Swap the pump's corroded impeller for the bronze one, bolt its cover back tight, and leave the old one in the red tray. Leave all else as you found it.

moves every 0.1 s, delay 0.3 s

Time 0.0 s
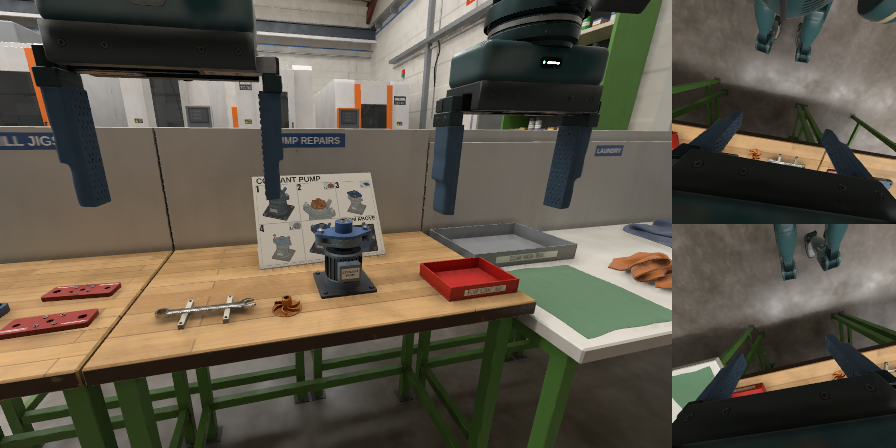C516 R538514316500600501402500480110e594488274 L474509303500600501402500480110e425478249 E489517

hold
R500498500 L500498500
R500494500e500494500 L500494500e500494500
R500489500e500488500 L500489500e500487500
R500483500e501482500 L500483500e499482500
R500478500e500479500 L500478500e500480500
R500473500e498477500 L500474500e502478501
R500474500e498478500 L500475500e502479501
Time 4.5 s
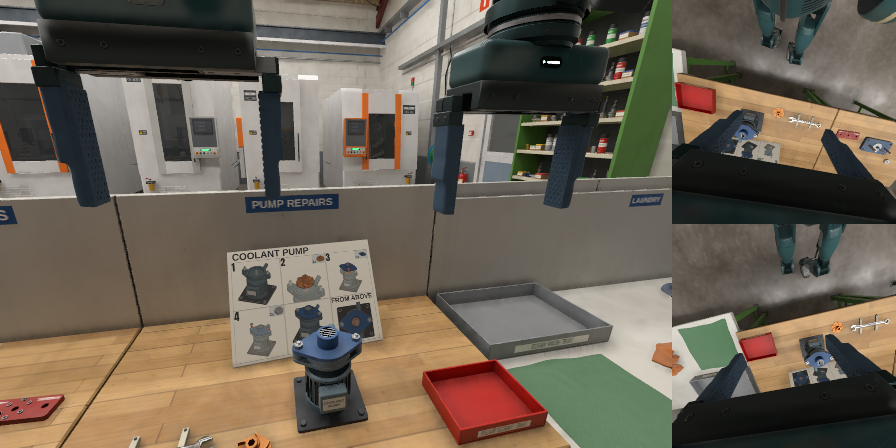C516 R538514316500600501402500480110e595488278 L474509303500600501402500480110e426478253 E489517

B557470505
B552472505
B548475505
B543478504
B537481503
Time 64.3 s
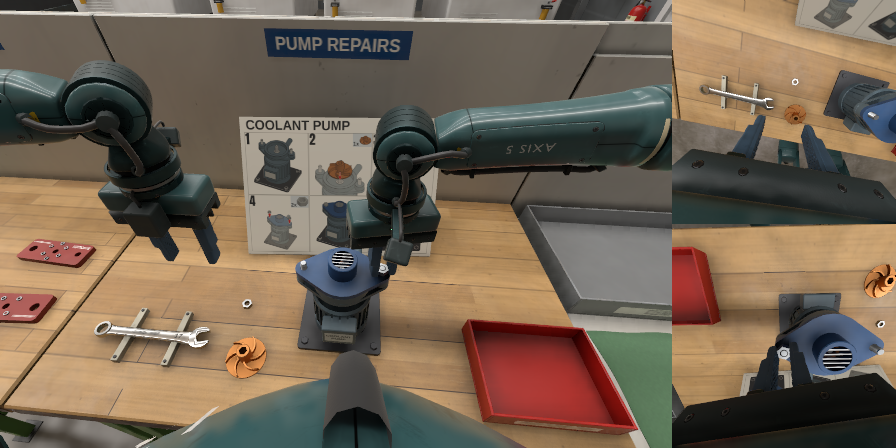C544 R517591319500600500403500476016e590524302 L449580318500600500600500492051e382518283 E503545

hold
hold
R499500500500500500500
hold
hold
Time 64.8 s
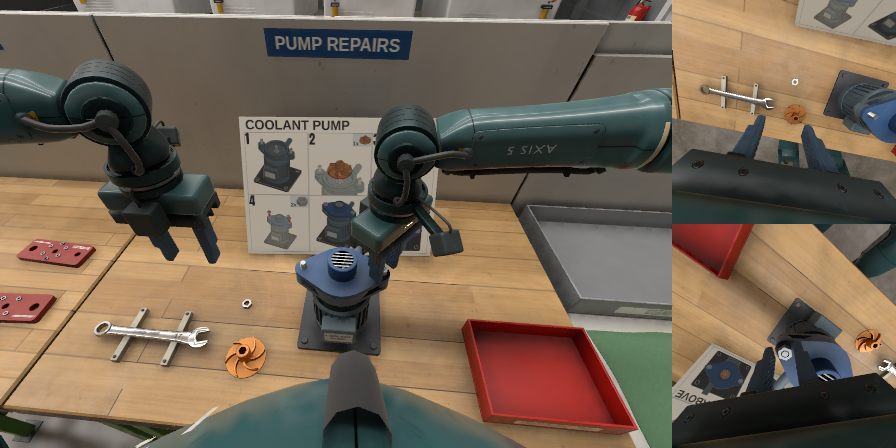C544 R518591319500600500428500431026e590525302 L449580318500600500600500492051e382518283 E503545

hold
R500500500500512500500
R500500500500526500500
R500500500500541500500e500494499
R500500500500553500500
R500500500500558499500
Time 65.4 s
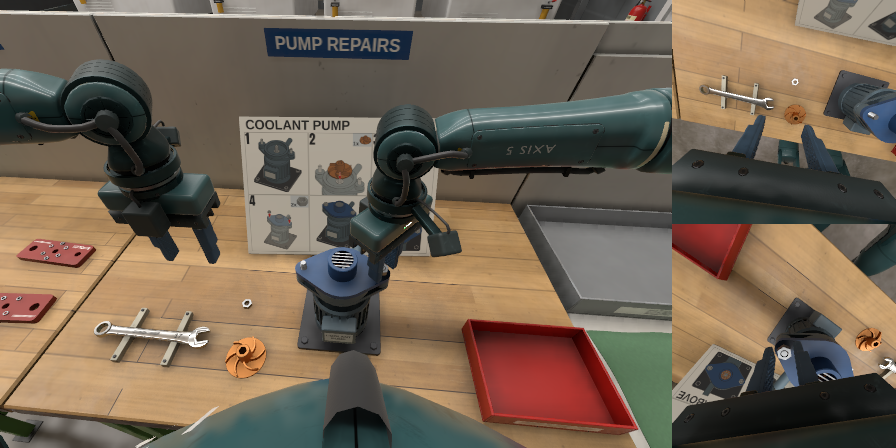C544 R518591319500600500424500435026e590525302 L449580318500600500600500492051e382518283 E503545

R500500500500559499500
R500500500501559500500
R500500500501559500500e499492499
R500500500500558500500
R500500500500558499500
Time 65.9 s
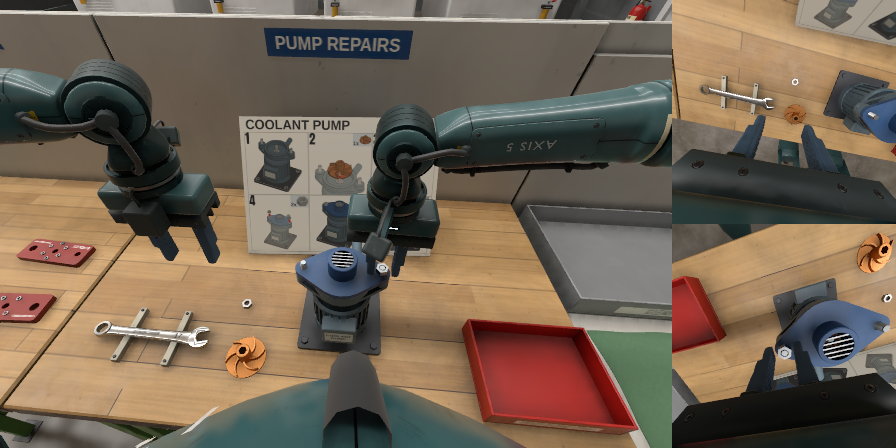C544 R518591319500600500403500523026e590523302 L449580318500600500600500492051e382517283 E503545

R500500500500559499500
R500499500500559500500e497493499
R500500500501559500500
R500500500501559499500
R500500500500559500500
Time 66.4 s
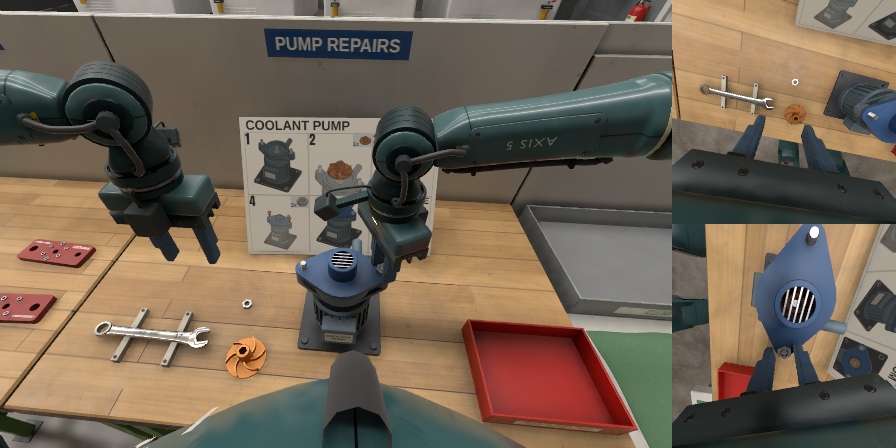C544 R518591319500600500475500597026e589521302 L449580318500600500600500492051e382518283 E503545

R500500500500559500500e499490498
R501500500500559499500
R500499500500559499500
R500500500500559500500
R500500500501559500500
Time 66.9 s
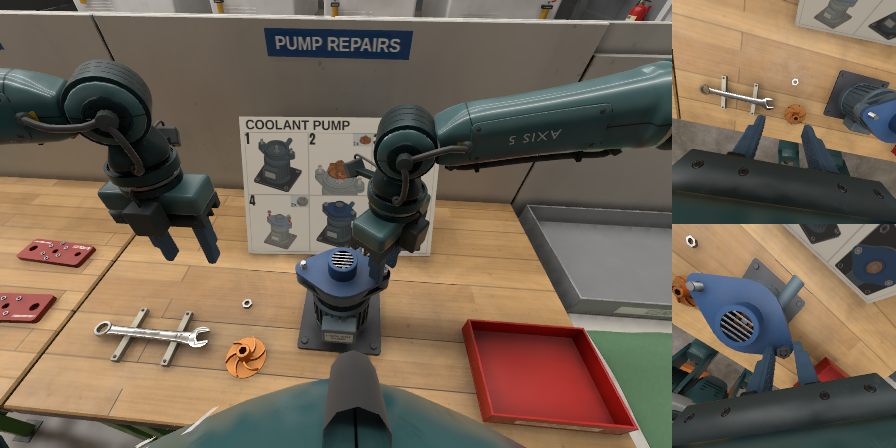C544 R518591319500600500575500566026e588516301 L449580318500600500600500492051e382518283 E503545

R500500500501558499500e495489498
R500500500500558499500
R499500500500559500500
R500500500500557500500
R500500500500547500500
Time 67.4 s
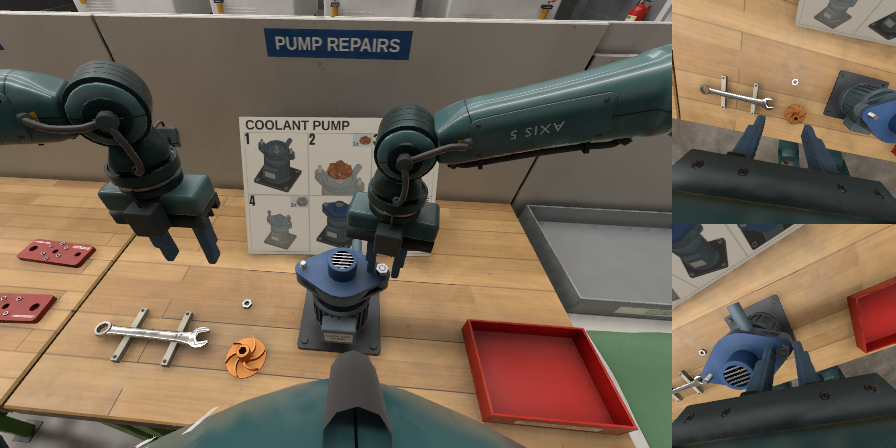C544 R518591319500600500597500475026e586512300 L449580318500600500600500492051e382518283 E503545

R500500500500534499474e495491498
R500500500500518500500
R500500500500506500500
hold
R500500500500498500500
